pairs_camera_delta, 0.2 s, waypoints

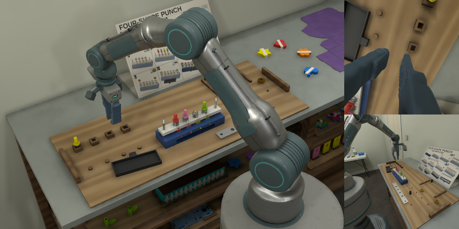R -205 4 1630, 4 76 65, -51 -55 67, 24. Base. Camera 1174, -4 -76 -65

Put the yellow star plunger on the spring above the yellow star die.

position x=-114 y=+33 z=-11 rotation rx=+0.2 ry=-0.6 rz=+0.5 | base forward=+1 left=+0 turn_left=+0.0
